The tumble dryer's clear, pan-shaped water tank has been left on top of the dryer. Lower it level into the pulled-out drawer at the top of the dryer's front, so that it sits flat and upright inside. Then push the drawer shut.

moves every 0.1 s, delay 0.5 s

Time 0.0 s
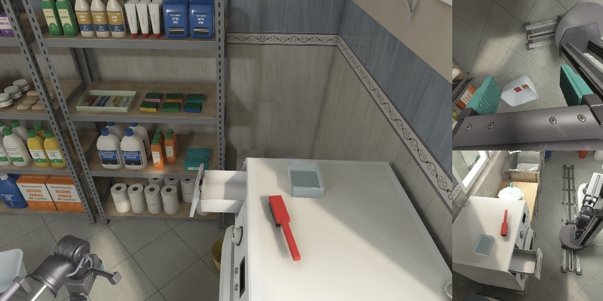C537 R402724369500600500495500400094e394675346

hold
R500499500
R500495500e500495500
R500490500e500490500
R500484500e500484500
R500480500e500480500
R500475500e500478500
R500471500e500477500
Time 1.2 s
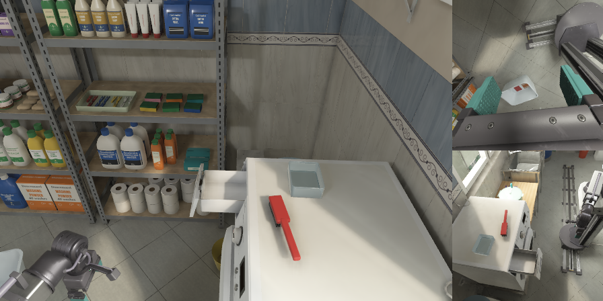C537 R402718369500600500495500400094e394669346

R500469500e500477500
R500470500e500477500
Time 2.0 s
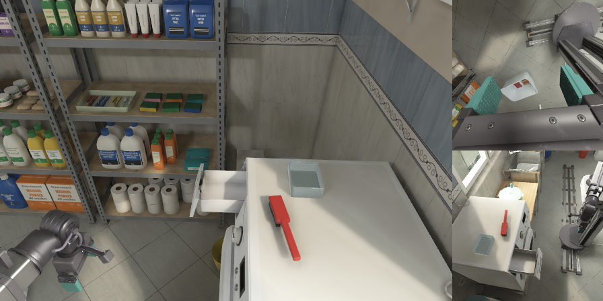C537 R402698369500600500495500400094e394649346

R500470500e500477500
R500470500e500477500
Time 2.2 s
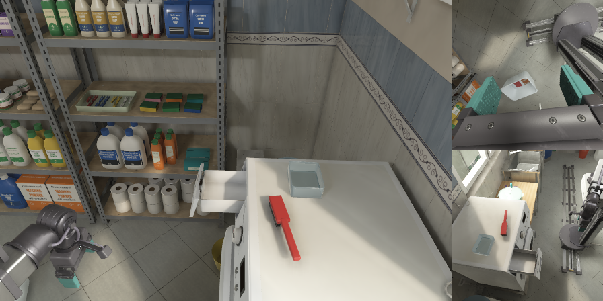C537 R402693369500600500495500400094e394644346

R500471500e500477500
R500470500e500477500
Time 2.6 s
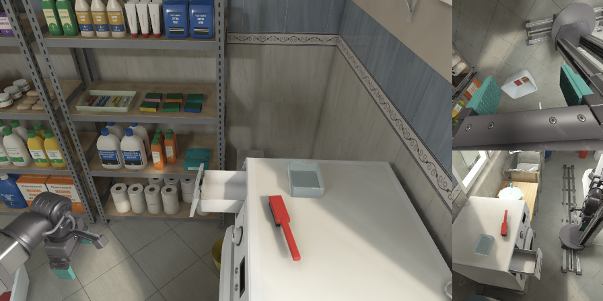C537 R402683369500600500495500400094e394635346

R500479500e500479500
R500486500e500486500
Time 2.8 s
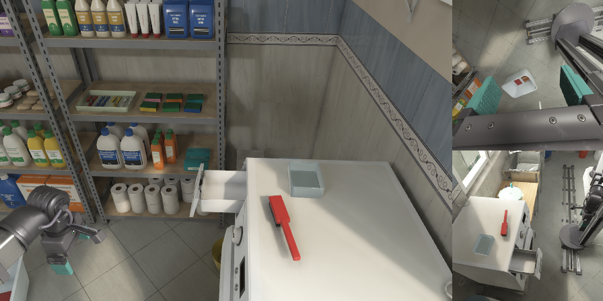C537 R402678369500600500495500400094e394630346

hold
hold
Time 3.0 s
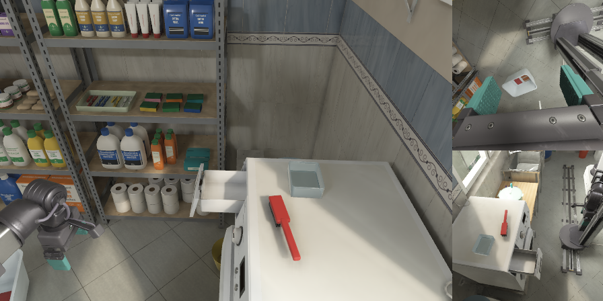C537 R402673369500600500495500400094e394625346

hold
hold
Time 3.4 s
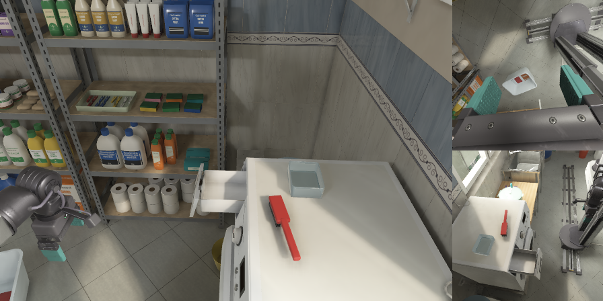C537 R402665369500600500495500400094e394616346

R542500493500490495460
R551499492500488493500
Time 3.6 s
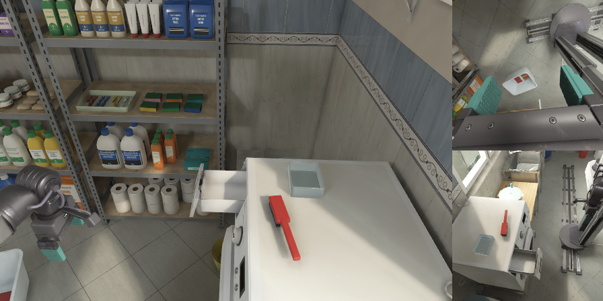C537 R402665369500600500495500400094e394616346

R556499491501487492500
R558498492501486492460
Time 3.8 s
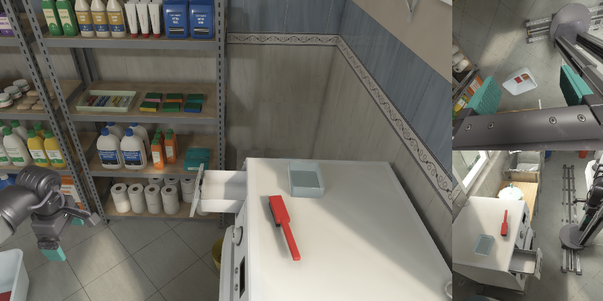C537 R402665369500600500495500400094e394616346

R558498493501486492460
R557498495501486492466
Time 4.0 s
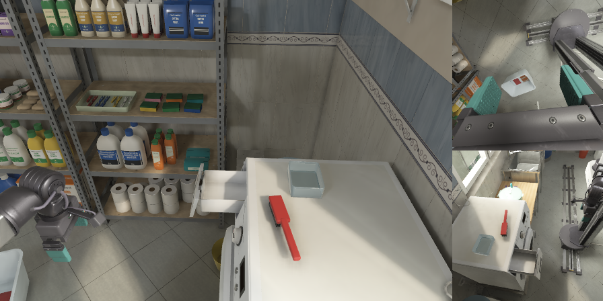C537 R407665368503600500499500400094e397616345

R557498495502485492500
R557498496502485493500
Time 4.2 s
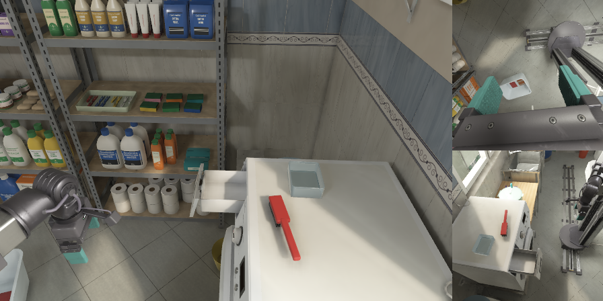C537 R418665366506600501508500400086e403616344

R558498496503485493500
R557498498503485493500
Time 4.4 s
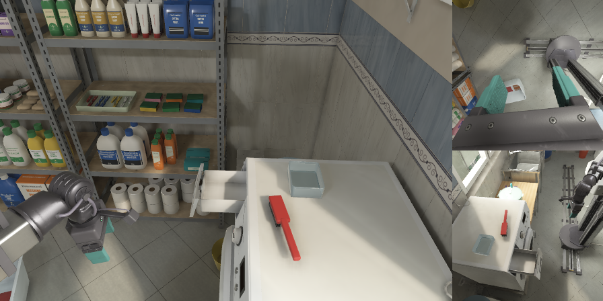C537 R430664365511599503518501402068e411616342

R557497498503484494500
R557496498503483494500
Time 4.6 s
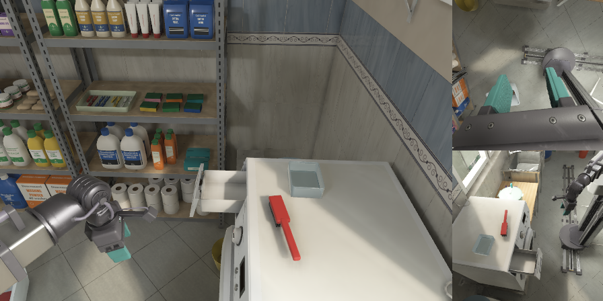C537 R441664363516599505527500404050e419616341

R558496498503483494500
R557497498504483495500
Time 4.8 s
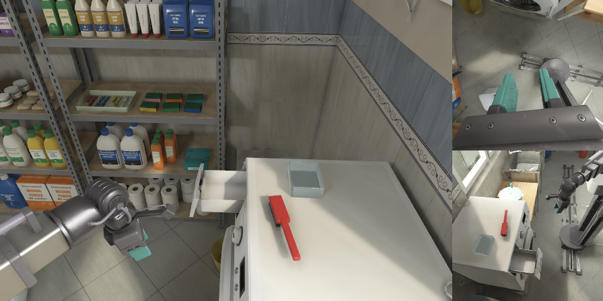C537 R453663362519598508538500407034e428616339

R557497498504482496500
R557497498504482496500
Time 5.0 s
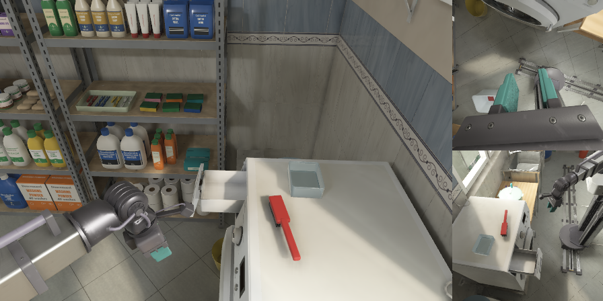C537 R465663362522597513548501412034e436616338

R556497497503482496500
R555497496503482497500
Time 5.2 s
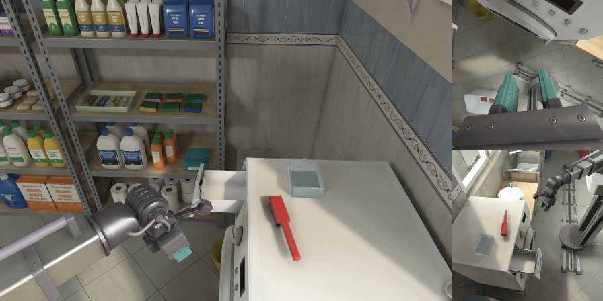C537 R476663361524595518558501418034e446616336

R553497496503481498500
R552498495503481498500
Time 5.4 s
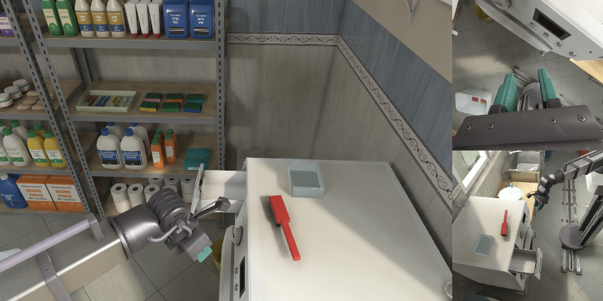C537 R488662361525594523567500426034e456616334

R552498493503481498500
R550498491502482499500
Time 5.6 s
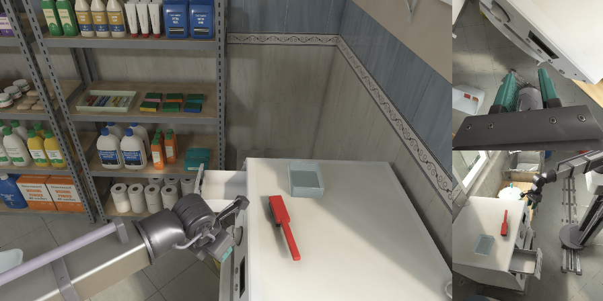C537 R499661360523593529577501436034e467616332

R545499490501483500500
R539499491501485500500
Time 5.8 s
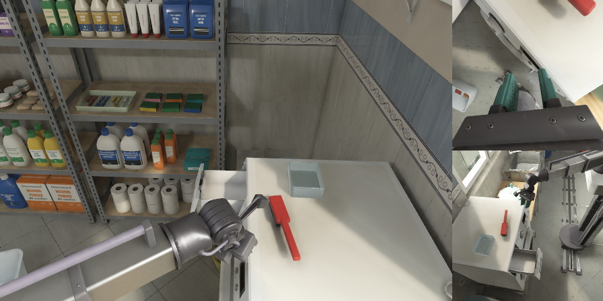C537 R511661360521592533584500446034e479616331

R530499493501488499500
R522500494500491499500
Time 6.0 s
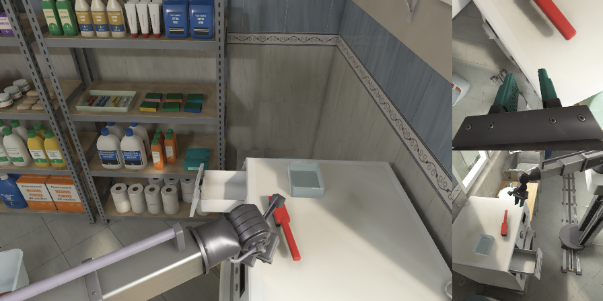C537 R522660359517591538591500459034e491616329

R514500496500494500500
R508500497500497500500
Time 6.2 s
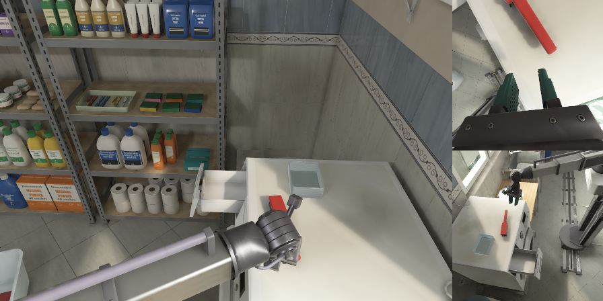C537 R532660357512590542596500471034e503616326

hold
R501500499
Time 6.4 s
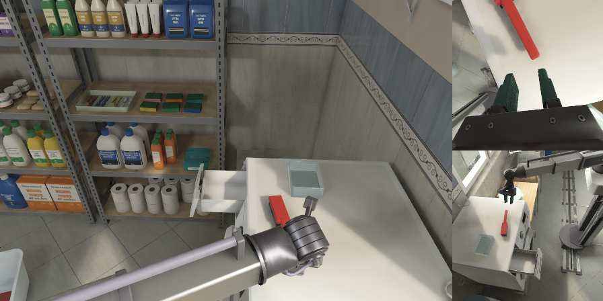C537 R541660355507590543598501483034e514616324

hold
hold
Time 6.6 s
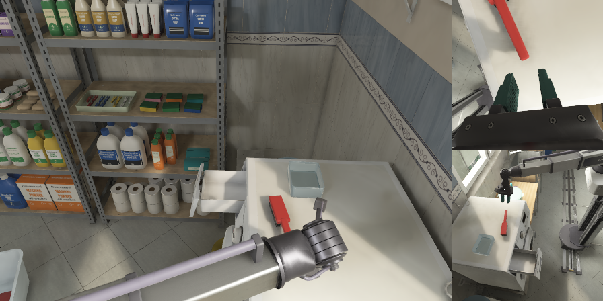C537 R545660354505590544599500490034e520616323

B500503500
B500512500
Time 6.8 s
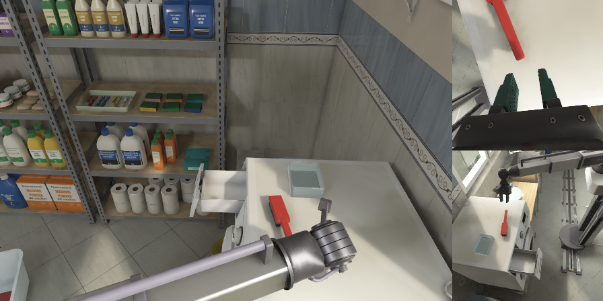C537 R547660353503590544600500492034e522616323

B500525500
B499539500
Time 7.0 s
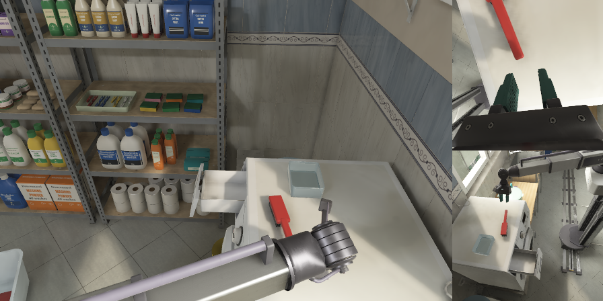C537 R548660353504590544600500492034e523616322

B499550499
B500558499
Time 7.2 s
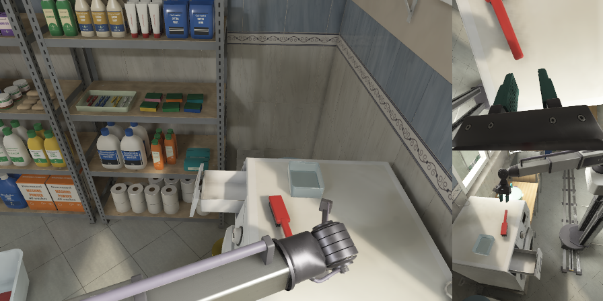C537 R548660353504590544600500492034e523616322

B500563499
B499565500
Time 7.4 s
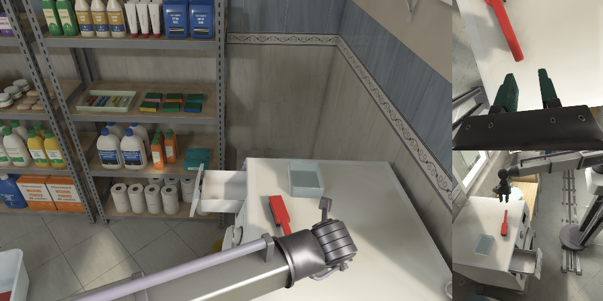C537 R548659355504590544600500492034e523616324

B499562500
B499559500
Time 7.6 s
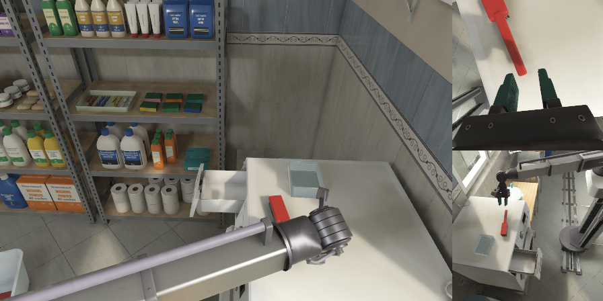C537 R548660364504590544600500492034e523616332

B499552499
B500544499
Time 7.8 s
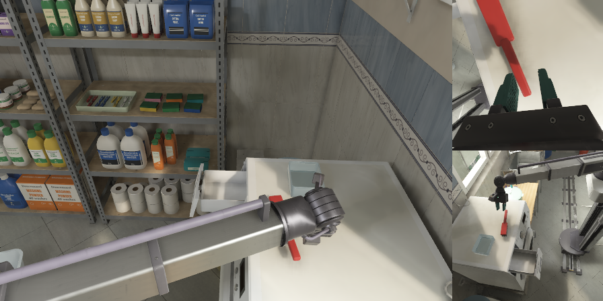C537 R549660377504590544600500492034e524616343

B500532499
B499518500
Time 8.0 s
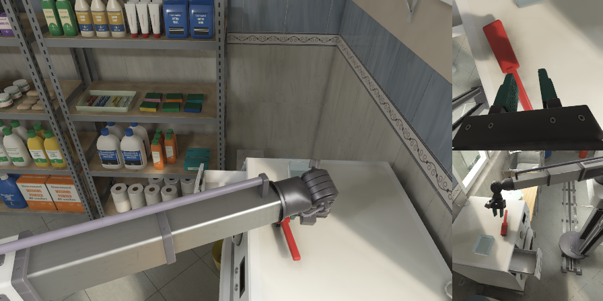C537 R549660391504590544600500492034e524616357

hold
hold
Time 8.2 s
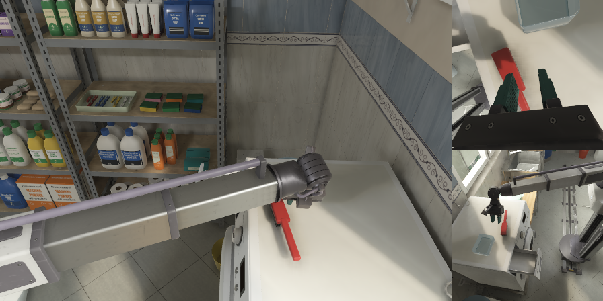C537 R550660403504590544600500492034e525616370

hold
hold
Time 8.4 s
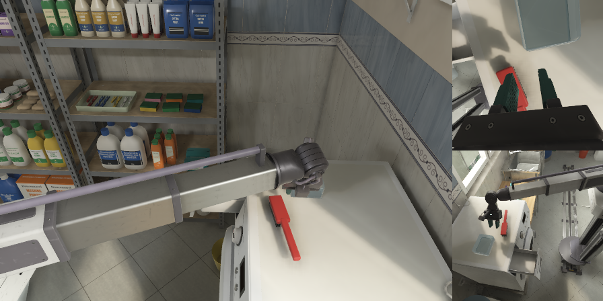C537 R551660412504590544600500492034e525616380

hold
hold
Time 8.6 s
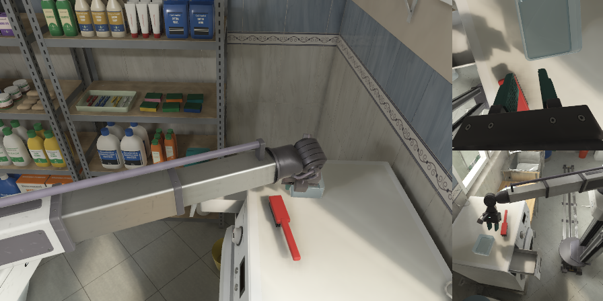C537 R550660415504590544600500492034e525616384

R500500500
hold
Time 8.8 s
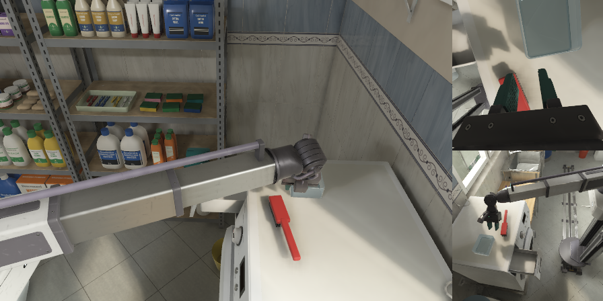C537 R550660414504590544600500492034e525616384

hold
hold
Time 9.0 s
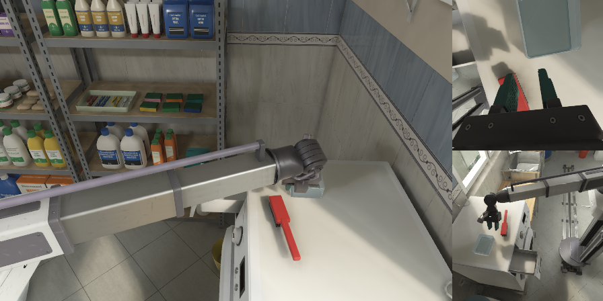C537 R550660414504590544600500492034e525616384

R501500513
R503500527501500500500
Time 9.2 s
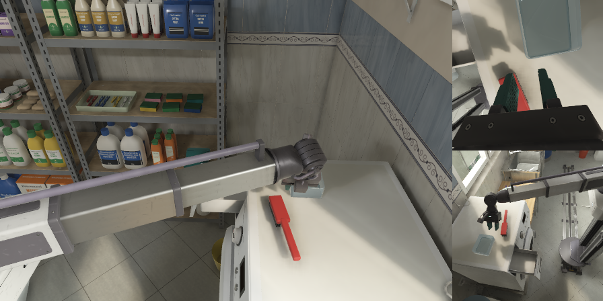C537 R550660414504590544600500492034e525616384

R504499540501499500500
R504499544
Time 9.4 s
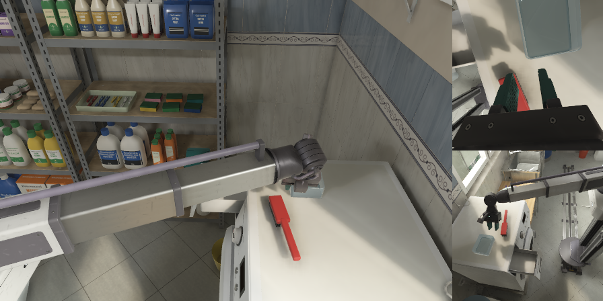C537 R550660414504590544600500492034e525616384

R503499538
R502500530
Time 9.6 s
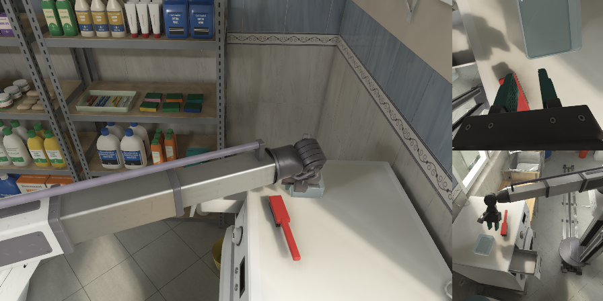C537 R550660414504590544600500492034e525616384

R501500519
R501500511501499500500
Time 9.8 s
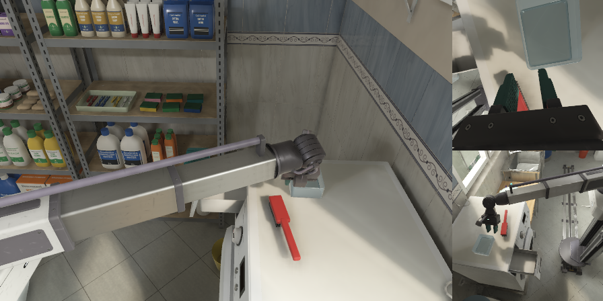C537 R551660421504589545600500492034e526616388

R501500505
hold
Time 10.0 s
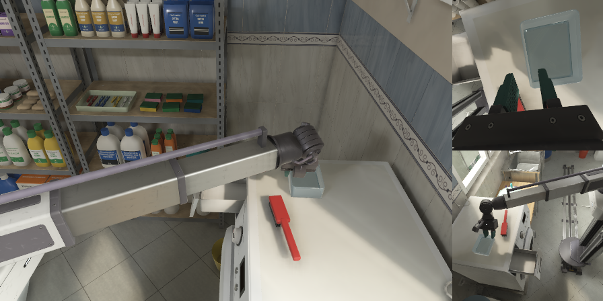C537 R552659431503589545600500493034e527616397

hold
hold
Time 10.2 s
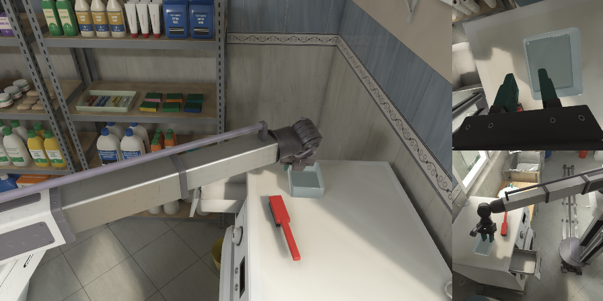C537 R552659436503589545600500493034e528616402

R500502499
R500509499e499508500
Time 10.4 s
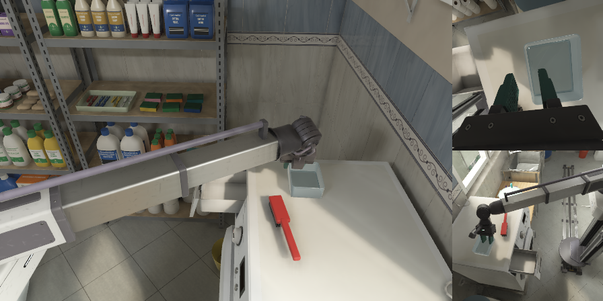C537 R553659438503589545600500493034e528616405

R500518500e499517500
R500525500e499523501
R500527500e500524502
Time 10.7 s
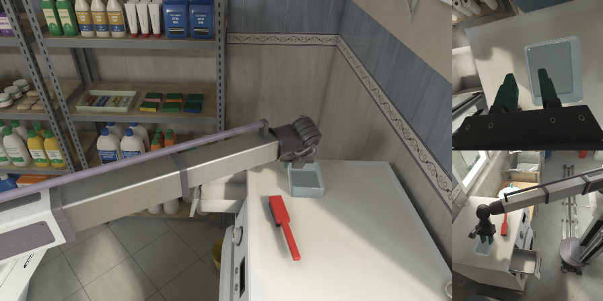C537 R553659438503589545600500493034e529616405

R500525500e499523501
R500520500e499520500
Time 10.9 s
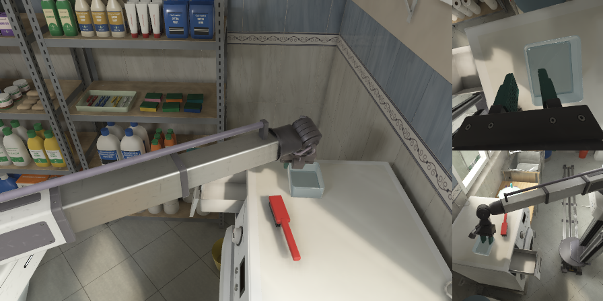C537 R553660438503589545600500493034e529616405

R500511500e500512500
hold
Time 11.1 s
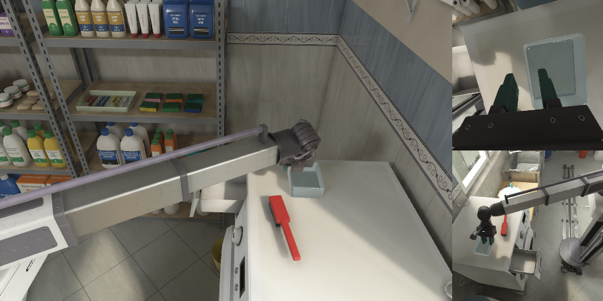C537 R553664438503589545600500493034e529620405

hold
hold
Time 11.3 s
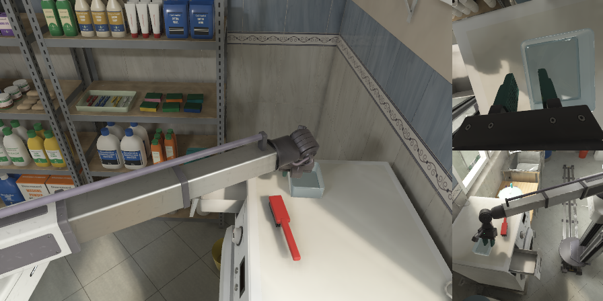C537 R553670438503589545600500493034e529625405

hold
R500501500500500500466
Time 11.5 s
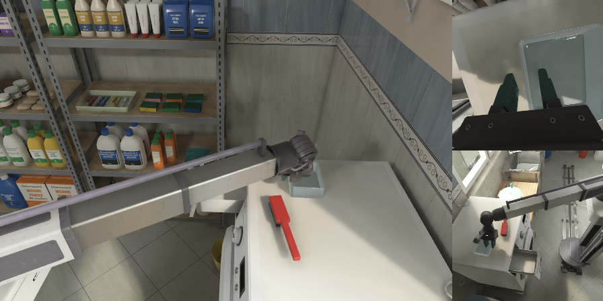C537 R553674438503589545600500493034e529629405

hold
R500500500
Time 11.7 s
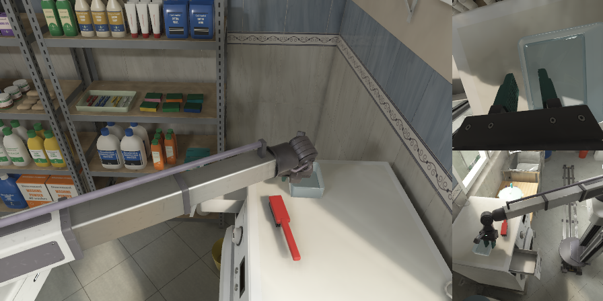C537 R553674438503589545600500493034e529630405

hold
hold
hold
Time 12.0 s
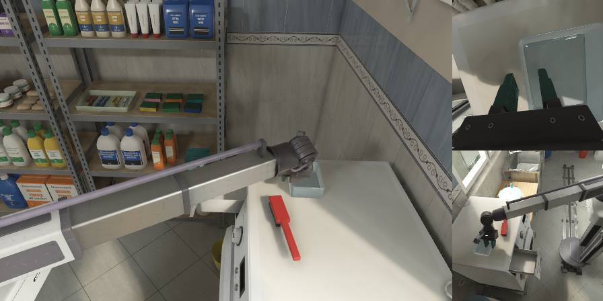C537 R553673438503589545600500493034e529630405

hold
hold
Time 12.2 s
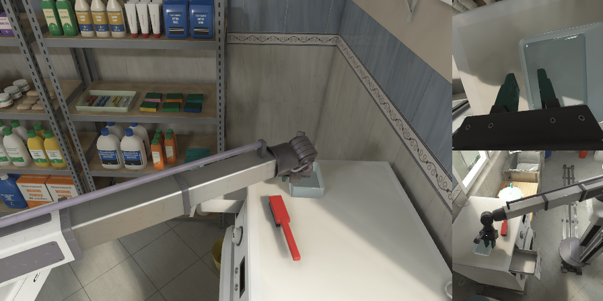C537 R552674438503589545600500493027e529630405

hold
hold
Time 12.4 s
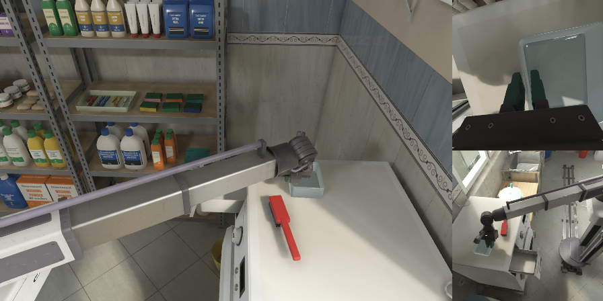C537 R553674438503589545600500493009e529630405

R500498500
R500492500e500492500
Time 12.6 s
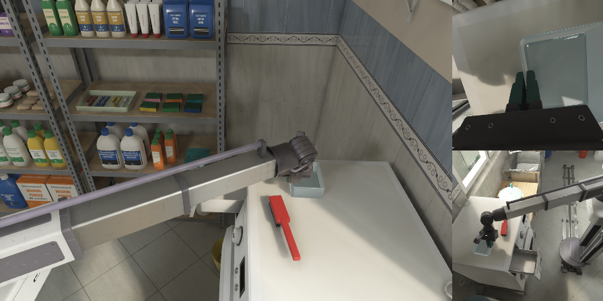C537 R553674438503589545600500493002e529630405

R500484500e500484500
R500476500e499479499
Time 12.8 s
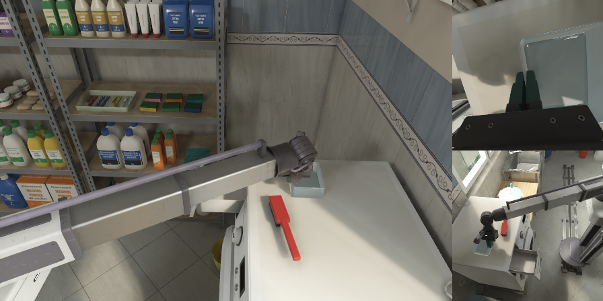C537 R553674438503589545600500493002e529630405

R500473500e499477498
R500475500e499476499
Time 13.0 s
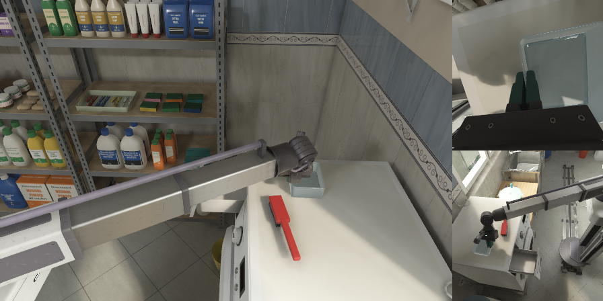C537 R553674438503589545600500493002e529630405

R500481499e499480501
R500490500e499490501
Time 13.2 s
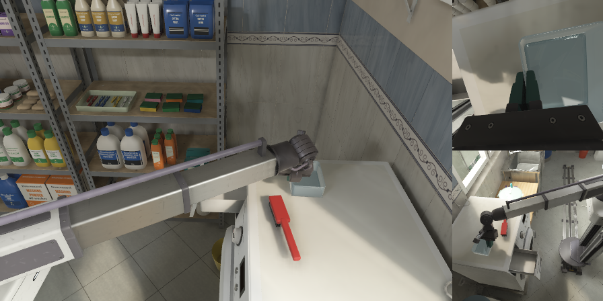C537 R553672438503589545600500493002e529629405

R500498500
hold
